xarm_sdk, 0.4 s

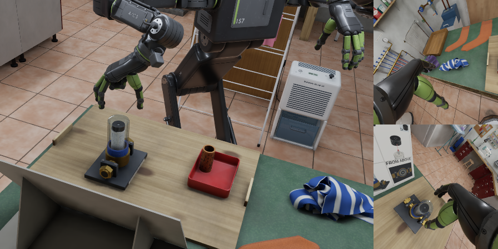R 394 -574 225, 2 3 -100, -39 -92 -3, 81, tips 15 -1 125, 24 94 126, 7 94 125, -10 41 64, -22 40 58. L 506 -12 363, 0 0 -100, -100 0 0, 96, tips 15 12 123, 21 -106 124, 4 -106 125, -13 -107 122, -28 -104 102. Base. Camera 1204 -846 777, -71 41 -57, 42 90 12
right.set_servo_cartesian([394.2, -574.3, 224.7, -178.0, -0.7, -23.0])
right.set_gripper_position(714)
right.move_thumb(14.7, -1.3, 124.6)
right.move_index(23.8, 94.0, 125.6)
right.move_middle(6.5, 94.5, 125.4)
right.move_ring(-10.3, 40.7, 64.1)
right.move_little(-22.0, 39.9, 57.7)
left.set_servo_cartesian([505.5, -11.5, 363.1, 179.8, 0.1, -90.0])
left.set_gripper_position(850)
left.move_thumb(15.0, 12.0, 123.1)
left.move_index(21.1, -105.6, 124.2)
left.move_middle(4.0, -106.2, 125.3)
left.move_ring(-12.6, -106.9, 121.5)
left.move_little(-28.1, -104.4, 102.2)
base.move(0.0, 0.0, 0.0)

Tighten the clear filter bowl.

right.set_servo_cartesian([356.7, -534.9, 271.2, -178.7, -1.6, 15.0])
right.set_gripper_position(713)
right.move_thumb(14.8, -0.9, 124.7)
right.move_index(23.8, 93.9, 125.6)
right.move_middle(6.6, 94.3, 125.5)
right.move_ring(-10.3, 40.6, 64.6)
right.move_little(-21.5, 38.9, 59.3)
left.set_servo_cartesian([504.4, -11.4, 363.7, 179.8, 0.1, -90.0])
base.move(-0.1, 0.0, 0.0)
